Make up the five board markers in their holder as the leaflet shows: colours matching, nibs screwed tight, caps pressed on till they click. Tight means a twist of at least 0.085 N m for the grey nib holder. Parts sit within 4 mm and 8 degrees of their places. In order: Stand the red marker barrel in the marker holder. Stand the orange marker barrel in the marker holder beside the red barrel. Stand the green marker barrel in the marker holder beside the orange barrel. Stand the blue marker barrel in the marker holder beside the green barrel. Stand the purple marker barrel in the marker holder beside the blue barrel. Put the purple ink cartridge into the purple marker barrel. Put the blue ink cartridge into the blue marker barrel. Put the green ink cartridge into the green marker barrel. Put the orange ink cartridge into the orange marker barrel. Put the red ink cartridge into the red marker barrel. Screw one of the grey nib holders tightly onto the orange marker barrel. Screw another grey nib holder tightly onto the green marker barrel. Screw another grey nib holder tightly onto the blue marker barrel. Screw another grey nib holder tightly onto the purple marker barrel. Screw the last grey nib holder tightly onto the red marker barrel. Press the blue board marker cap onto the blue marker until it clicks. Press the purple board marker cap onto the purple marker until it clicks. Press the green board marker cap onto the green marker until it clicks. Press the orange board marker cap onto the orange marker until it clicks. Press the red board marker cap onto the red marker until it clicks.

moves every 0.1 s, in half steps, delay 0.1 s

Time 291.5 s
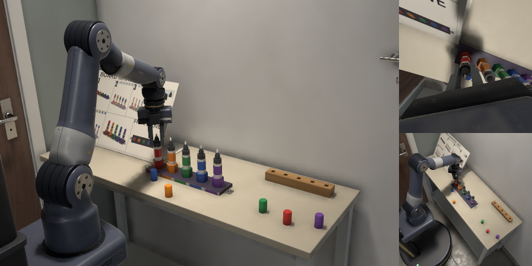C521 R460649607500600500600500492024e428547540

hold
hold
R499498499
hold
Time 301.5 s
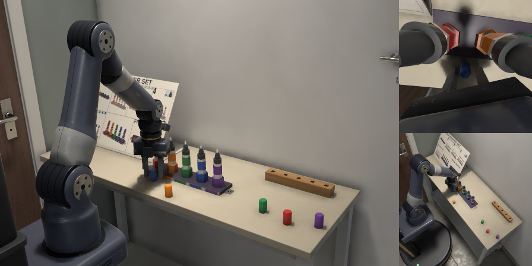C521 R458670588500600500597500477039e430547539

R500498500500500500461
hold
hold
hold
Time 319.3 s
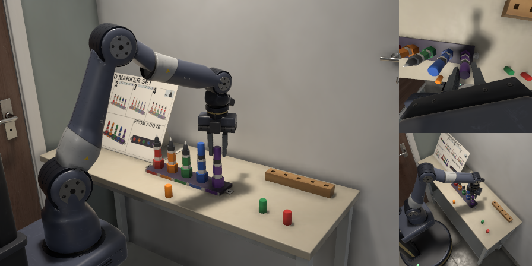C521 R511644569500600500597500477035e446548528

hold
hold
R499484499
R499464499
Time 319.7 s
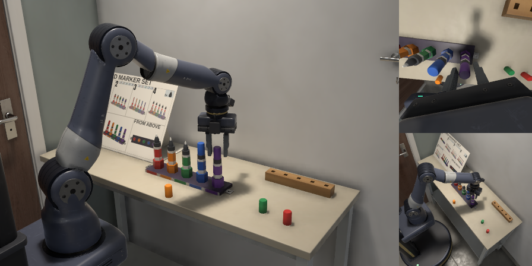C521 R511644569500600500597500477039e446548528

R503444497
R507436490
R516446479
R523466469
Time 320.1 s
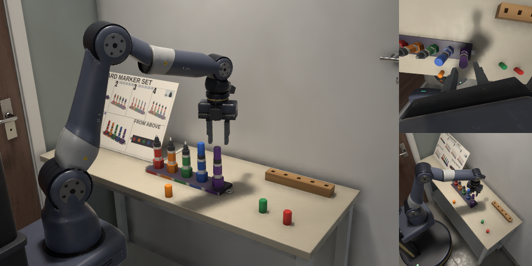C521 R512632568501600500597500477039e443546525

R532494459
R540518450
R548540441
R553552435
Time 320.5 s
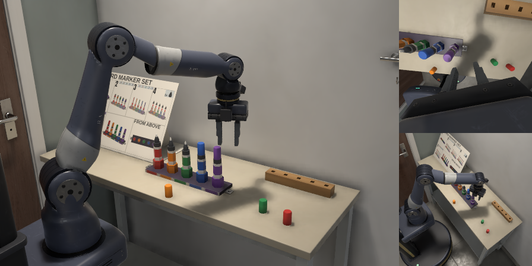C521 R520632558500600500597500477039e446547523

R555558431
R557558431
R557558431
R552554434
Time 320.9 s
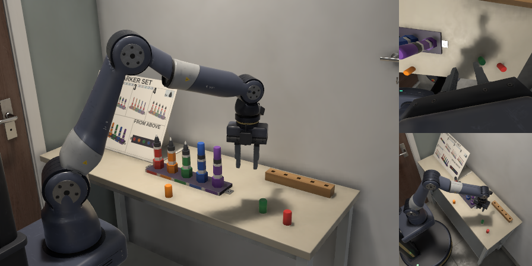C521 R532645543500600500597500477039e456552520

R540548447
R529542465
R515536481
R504530493
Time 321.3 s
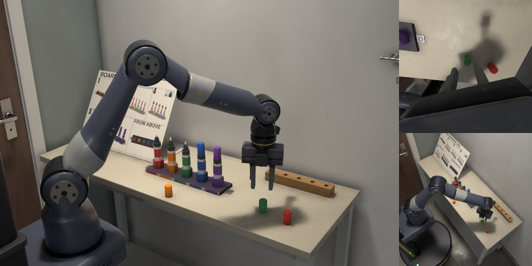C521 R541656533500600500597500477039e466558517

R499518499
hold
hold
hold
R499498499499500501500
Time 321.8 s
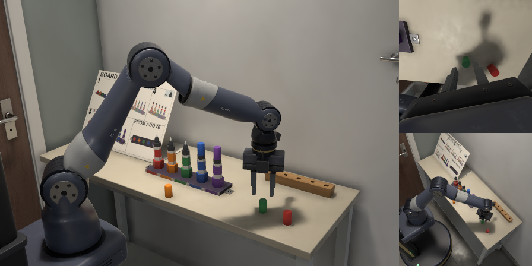C521 R541659533500600500597500477039e467559517

hold
hold
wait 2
R500512500501500499500
R501526501
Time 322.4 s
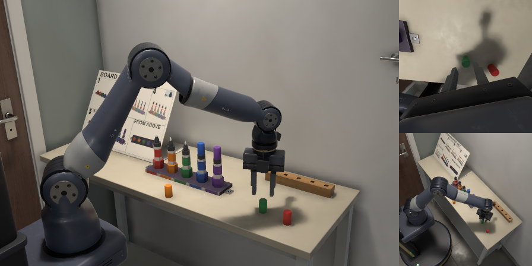C521 R541659533500600500597500477039e468559517

R500536500
R500538500
R499536499
R499530499
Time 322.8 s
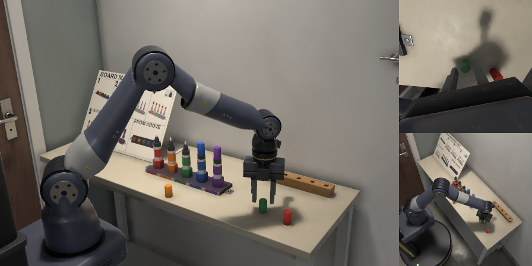C521 R541666533500600500597500477039e471562518

hold
R500504500
hold
R497498500500500500462
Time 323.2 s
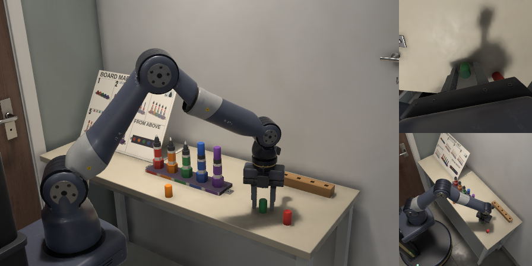C521 R541670533500600500597500477039e472563518

R497498500
hold
hold
hold
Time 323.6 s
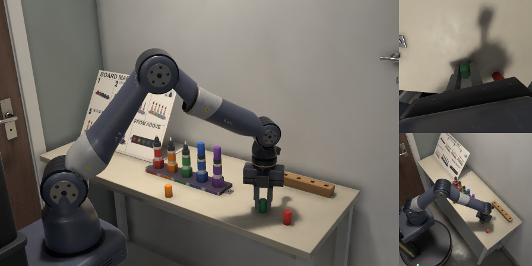C521 R541670533500600500597500477023e472563518

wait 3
R500482500
R497462500
R493434505
R484414512
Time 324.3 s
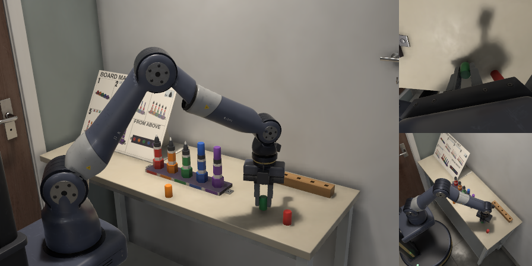C521 R541667533500600500597500477023e471562518

R470408527
R457414542
R443428554
R435440563
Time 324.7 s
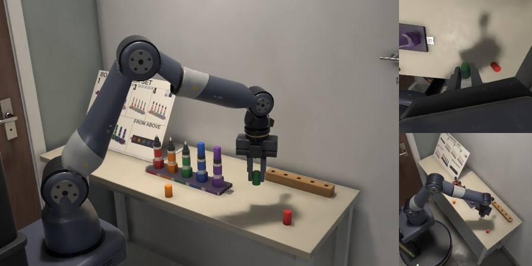C521 R535648539500600500597500477023e460554519

R432448566
R432450566
R432450566
R431450567
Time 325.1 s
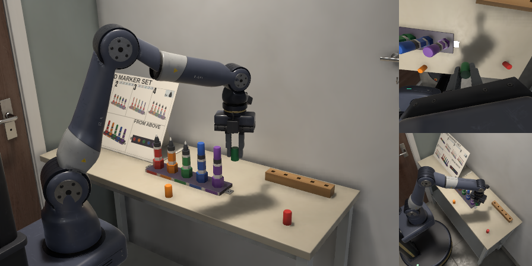C521 R521635553501600500597499477023e447547521

R431450567
R432450566
R432450566
R432452566
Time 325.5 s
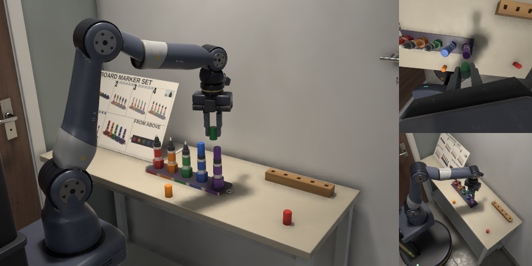C521 R506625568501600500597499477023e437544523

R435464563500500500500
R441482557
R453506546
R464528537
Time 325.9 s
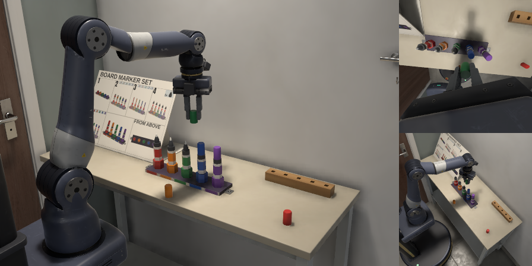C521 R493617580501600500597499477023e430543524

R476554524
R485568516
R493560507
R497542500
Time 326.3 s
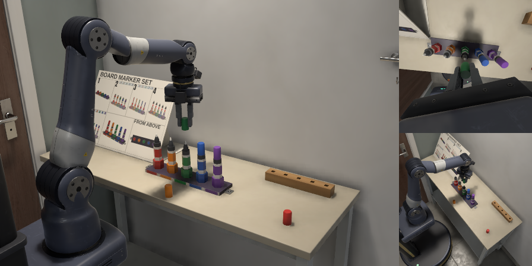C521 R486627588500600500597499477023e431543528

R500520497
hold
hold
hold
